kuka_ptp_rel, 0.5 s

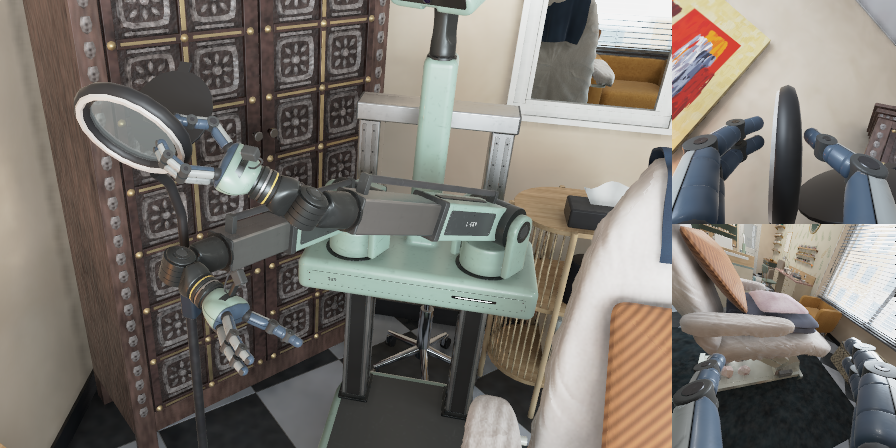R joints 25 97 152 73 -91 -12, 666 -205 1092, 42 86 -29, 89 -33 32, 126, tips 0 -75 146, 12 74 147, -12 74 147. L joints -34 110 230 113 -41 32, 598 -382 1433, 18 -85 49, -86 11 50, 43, tips 0 31 145, 12 -30 146, -12 -29 146. Torso joints 570. Camera 1454 57 1772, -87 -17 -47, -21 98 3

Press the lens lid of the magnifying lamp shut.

L: PTP_REL {A1 2.48, A2 -1.07, A3 -31.5, A4 0.87, A5 -2.57, A6 -0.08}
L: GRIP(45.9)
L: SET_thumb({thumb_x 0.0, thumb_y 6.9, thumb_z 1.8})
L: SET_index({index_x 0.0, index_y -4.3, index_z 1.7})
L: SET_middle({middle_x 0.0, middle_y -5.6, middle_z 1.7})
